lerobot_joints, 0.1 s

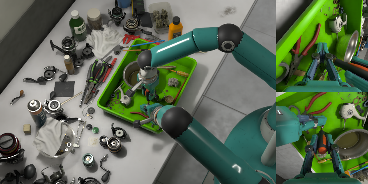R joints -19 55 75 -23 59 136, 566 -39 100, 0 0 -100, 97 -24 0, 21. L joints -15 58 116 10 -38 -131, 572 -12 23, 68 -32 -66, 50 -46 73, 0. Torso joints 491. Camera 132 734 1658, 26 -42 -87, -87 -49 -3
{"right_j1.pos": -18.7, "right_j2.pos": 55.1, "right_j3.pos": 75.4, "right_j4.pos": -22.6, "right_j5.pos": 58.5, "right_j6.pos": 136.3, "right_grip.pos": 22, "left_j1.pos": -15.1, "left_j2.pos": 58.1, "left_j3.pos": 116.2, "left_j4.pos": 10.4, "left_j5.pos": -37.6, "left_j6.pos": -130.6, "left_grip.pos": 0, "t1.pos": 491.2}

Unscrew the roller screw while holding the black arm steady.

{"right_j1.pos": -18.6, "right_j2.pos": 54.9, "right_j3.pos": 75.7, "right_j4.pos": -23.0, "right_j5.pos": 58.1, "right_j6.pos": 161.0, "right_grip.pos": 0, "left_j1.pos": -15.0, "left_j2.pos": 58.7, "left_j3.pos": 115.8, "left_j4.pos": 10.8, "left_j5.pos": -37.2, "left_j6.pos": -131.0, "left_grip.pos": 0, "t1.pos": 490.8}
